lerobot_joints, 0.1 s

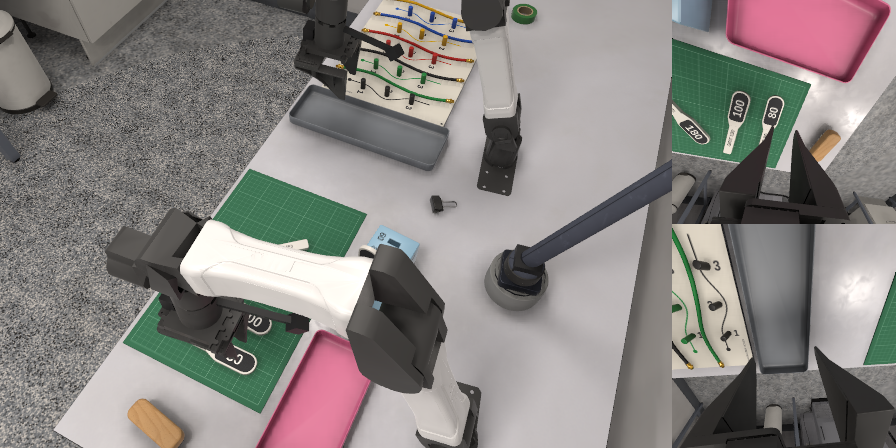R joints 1 21 79 77 90 1, 398 -295 120, 7 0 -100, 0 100 0, 75. L joints 4 21 79 78 93 1, 393 286 123, 6 5 -100, 4 100 5, 26. Camera 180 486 836, 16 -52 -84, -96 -29 0
{"right_j1.pos": 0.6, "right_j2.pos": 20.9, "right_j3.pos": 78.8, "right_j4.pos": 76.5, "right_j5.pos": 89.8, "right_j6.pos": 0.9, "right_grip.pos": 100, "left_j1.pos": 3.9, "left_j2.pos": 20.6, "left_j3.pos": 78.6, "left_j4.pos": 77.8, "left_j5.pos": 93.2, "left_j6.pos": 1.4, "left_grip.pos": 35}

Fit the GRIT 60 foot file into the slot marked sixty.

{"right_j1.pos": 0.6, "right_j2.pos": 20.9, "right_j3.pos": 78.8, "right_j4.pos": 76.5, "right_j5.pos": 89.8, "right_j6.pos": 0.9, "right_grip.pos": 100, "left_j1.pos": 12.1, "left_j2.pos": 14.4, "left_j3.pos": 81.6, "left_j4.pos": 76.1, "left_j5.pos": 96.6, "left_j6.pos": 6.4, "left_grip.pos": 29}
